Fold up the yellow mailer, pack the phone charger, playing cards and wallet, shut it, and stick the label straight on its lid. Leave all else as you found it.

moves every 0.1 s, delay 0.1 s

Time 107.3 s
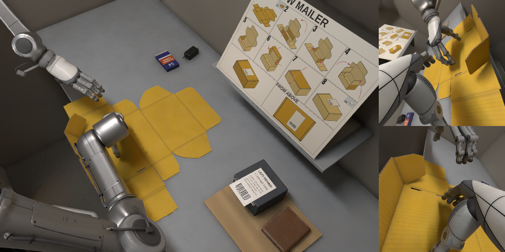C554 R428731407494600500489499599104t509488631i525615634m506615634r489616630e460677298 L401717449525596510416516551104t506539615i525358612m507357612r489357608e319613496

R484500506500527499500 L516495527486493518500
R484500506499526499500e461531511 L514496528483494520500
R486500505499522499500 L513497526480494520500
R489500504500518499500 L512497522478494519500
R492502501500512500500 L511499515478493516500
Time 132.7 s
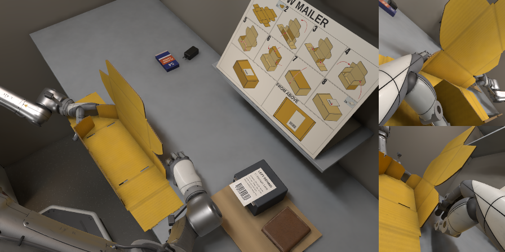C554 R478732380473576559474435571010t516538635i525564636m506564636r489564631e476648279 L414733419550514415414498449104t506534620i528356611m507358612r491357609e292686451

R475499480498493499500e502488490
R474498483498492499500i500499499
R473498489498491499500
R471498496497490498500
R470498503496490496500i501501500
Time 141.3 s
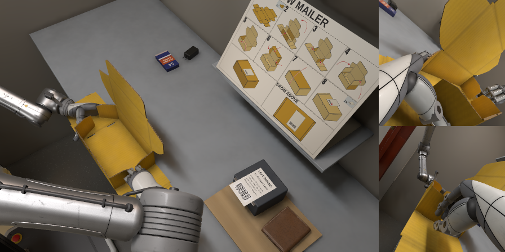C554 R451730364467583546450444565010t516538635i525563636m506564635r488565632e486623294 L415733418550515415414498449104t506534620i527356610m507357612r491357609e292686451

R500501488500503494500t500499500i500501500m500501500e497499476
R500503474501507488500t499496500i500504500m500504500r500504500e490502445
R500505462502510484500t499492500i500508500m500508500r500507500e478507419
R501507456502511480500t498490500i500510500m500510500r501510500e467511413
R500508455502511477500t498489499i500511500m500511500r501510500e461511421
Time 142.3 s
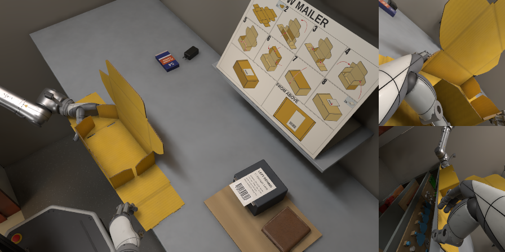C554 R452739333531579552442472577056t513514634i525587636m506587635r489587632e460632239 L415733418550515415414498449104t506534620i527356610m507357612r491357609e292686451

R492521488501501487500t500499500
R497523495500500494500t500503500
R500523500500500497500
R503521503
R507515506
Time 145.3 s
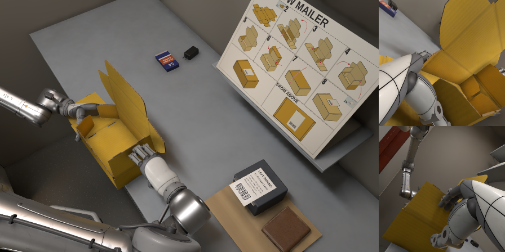C554 R457711371455568558458427554062t512512634i525589636m507591635r489591632e484627282 L415733418551515415414498449104t506530624i527355609m507357611r491356608e292686451

R489504517499501499500i500501500
R490505516497501497500i500502500e502501510
R490505514493500494500i500503500
R491506513490500492500
R492507511488500491500
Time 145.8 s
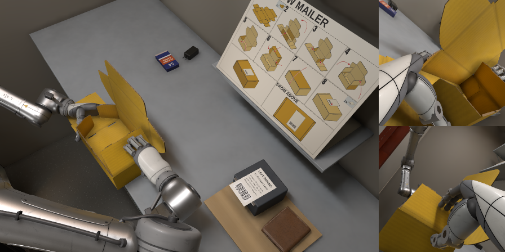C554 R452714379459574553455433559062t512512634i525589635m507590635r489591632e485626286 L415733418551515415414498449104t506530624i527355609m507357611r491356608e292686451

R493508509486500490500
R494508507487500489500
R495507506489500491500i500499500m500501501
R497504503493500495500
hold
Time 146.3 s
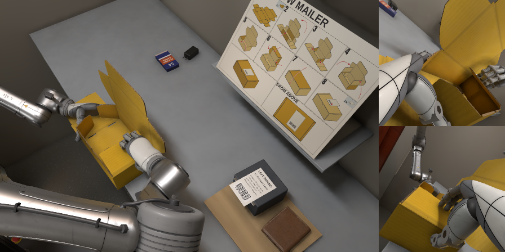C554 R450719382472589536446455571062t512512634i525591636m507590635r489591632e486621291 L415733418551515415414498449104t506530624i527355609m507357611r491356608e292686451

hold
hold
R500504502497501493500t500502500i500498500m500498500r500498500
R500509504494502486500t501505500i500495500m500495500r500495500
R500513503492502482500t501505500
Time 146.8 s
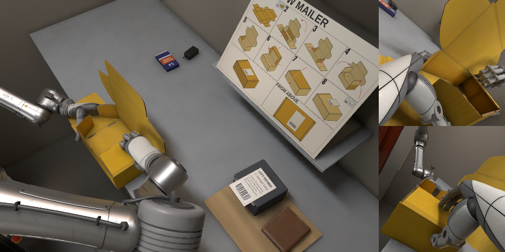C554 R450720382479592532443462573061t512513634i525589636m507590636r489590632e486622289 L415733418551515415414498449104t506530624i527355609m507357611r491356608e292686451

R499515502491501480500t501505500i500495500m500495500r500495500
R499516500490501479500t501504500i500501500m500500499r500496500
R499516499490501480500t500506500i500497500m500499500r500496500
R500515498491501484500t500505500i500497500m500499500
R500514498492501488500t500505500i500494500m500497500r500497500
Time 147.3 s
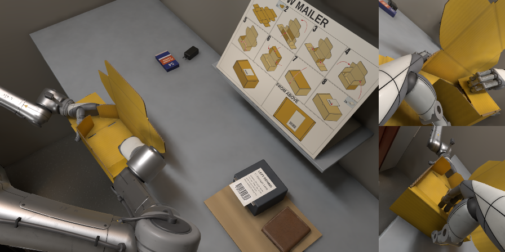C554 R452729382514598516437496578049t514521634i525586635m507586635r489582632e483633287 L415733418551515415414498449104t506530624i527355609m507356611r491356608e292686451

R499513498493500491500t500504500i500494500m500496500r500496500
R499511498494500493500t499497500i500498500m500498500r500501500
R500507498m500499500
R501504497
R502502497501500501500
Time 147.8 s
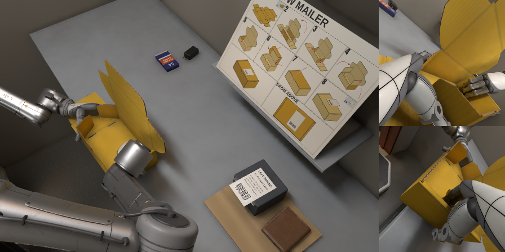C554 R452734381526596507438511578046t514520634i525582635m507582635r489582632e483636290 L415733418551515415414498449104t506530624i527355609m507357611r491356608e292686451

R501501498502500501500
R500501499
hold
R500500500
Ri500498500
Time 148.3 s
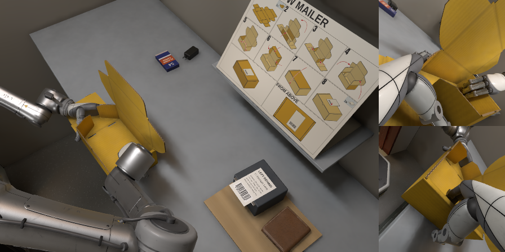C554 R453735380524597509438509578047t514520634i525583635m507582635r489582632e483637289 L415733418551515415414498449104t506530624i527355609m507357611r491356608e292686451

Rt500501500i500499500m500498500r500498500
Rt501505500m500495500r500494500
Ri500499500
R500500500501500501500i500500499m500501500r500494500
Rt501503500i500501500m500501500r500494500
R500499499t500503500i500501500r500499500
R500499499501500500500
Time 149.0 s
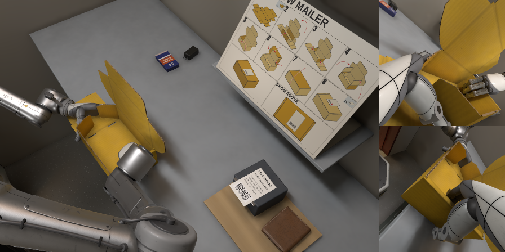C554 R453735380524597509438508578041t514525634i525583635m507581635r489575632e483637288 L415733418551515415414498449104t506530624i527355609m507357611r491356608e292686451

Rt500503500
R500500499501500500500t500503500
R500500499501500500500t500503500
R500499499501500500500t500503500
R500499499501500500500t500503500r500498499
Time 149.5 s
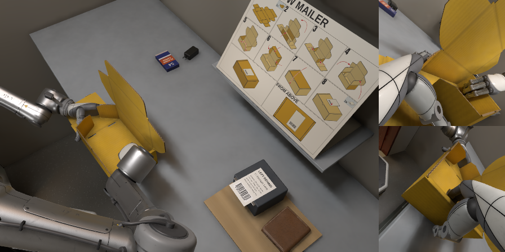C554 R453735380523597511437506578037t515529634i525583635m507581636r489577632e482637287 L415733418551515415414498449104t506530624i527355610m507357611r491356608e292686451

R500499499502500500500
R501499498502500500500t500502500
R502498497502500500500t500502500r500499500
R502498496502500500500
R502498496t500502500
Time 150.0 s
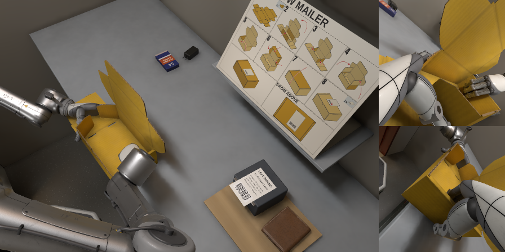C554 R454734379523596514437504578034t516533634i525584635m507582636r489578632e481638283 L415733418551515415414498449104t506530624i527355610m507357611r491356608e292686451

R503498496502500499500
R503498497t500502500i500499500
R503498497t500502500i500499500m500498499r500497499
R504498496501501500500i500499500r500497499
Rt500502500i500499500m500498499r500497499
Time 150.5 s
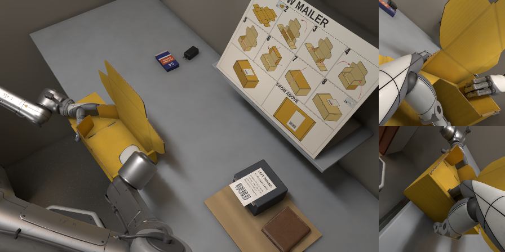C554 R454733378524596517437502577034t516536634i525586636m507584636r489581632e481638281 L415733418550515415414498449104t506530624i527355610m507357611r491356608e292686451

R503499497i500499500m500498499r500497499
R503498497t500502500i500500499m499498499r500498499
Ri499500499m499499499
R502499497i499500500r500498499
Rt500501500m500499499r500498499
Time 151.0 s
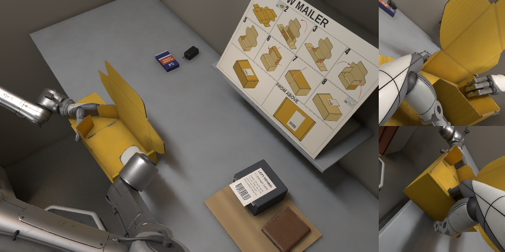C554 R455733377524596517437501578035t516538634i525590635m506588636r489584632e481637280 L415733418550515415414498449104t506530624i527355610m507357611r491356608e292686451

Rm500499499r500499499
Rt500501500i500499500m500499500
Rt500501500i500499500m500499500r500499500
Ri500499500m500499500r500499500
Rt500501500i500499500m500499500
Ri500499500r500499500
Rt500501500i500499500m500499500
Rt500503498i500496500m500497499
Rt501515494i499489500m500494499r500497499
Rt503525488i499482498m500490498r500495499
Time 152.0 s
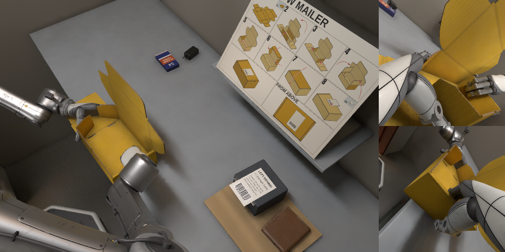C554 R455732377524596517437501578029t518544632i525591636m506589635r489586632e481637279 L415733418550515415414498449104t506530624i527355610m507357611r491356608e292686451

R501500499t502524488i498481497m500490498r500495499
Rt501517491i499481497m500490498r500495499
R501500498t501517491r500495500
Rt501517492r500495500
Rt500517492m500493499
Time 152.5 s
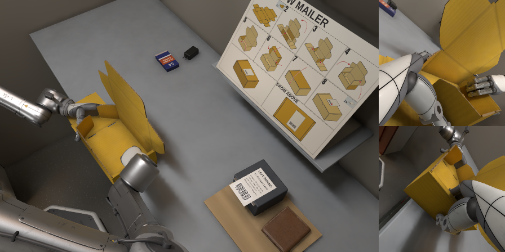C554 R456733377524596517437501578015t519553629i525584635m507583634r489582631e480637279 L415733418550515415414498449104t506530624i527355610m507357612r491356608e292686451

Rt500517492i498485498m500493499r500496500
R500500500t500517492m499493499r500495499
Rt500517491i498486497m499493498
Rt500518491i499486497r500495499
Rt500518491m500494499
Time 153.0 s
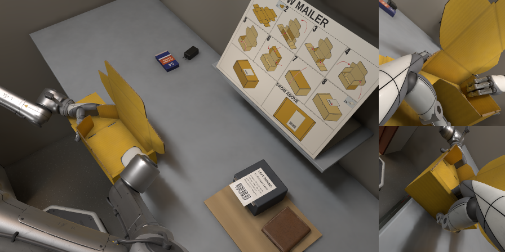C554 R456733376524596517437502578006t520556629i524578634m506578634r489578630e481637279 L415733418550515415414498449104t506530624i527355610m507357612r491356608e292686451

Rt500517491i499490498
Rt500517491r500497500
Rt500517491i499490498m500496499
Rt500518491r500496500
R498499501t499518491m500495499
Rt499518491i499489498r500495499
Rt499518490
Rt499519490m500494499
R498499502500500500500t499519489i499488497
Rt499520489
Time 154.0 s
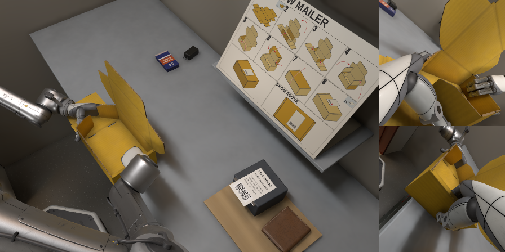C554 R456732376524596517437502578004t520556630i524577635m506577635r489577631e481636279 L415733418550515415414498449104t506530624i527355610m507357612r491356608e292686451

Rt499520489
Rt499520489r500495499
Rt498518491i499489498
R499500501504500497500t497514493i500492498m500496499r500496499
R499501501508500492500t497512494i500493498m500497499
R500502501511500489500t497511495i500495499
R501503501513500487500t496509496m500498499r500497499
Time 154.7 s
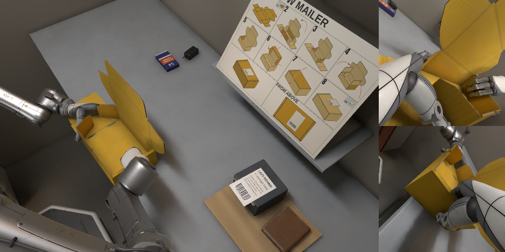C554 R456732377530592524437500578005t520556630i525576635m506577635r489576631e475644272 L415733418550515415414498449104t506530624i527355610m507357611r491356608e292686451

R502503502513501488500t496509495i499496499
R502504502511501490500t496510495
R502505502510501491500t496509496
R501506503509501492500t496508497i500497500
R501507502507501494500t496508497r500497499
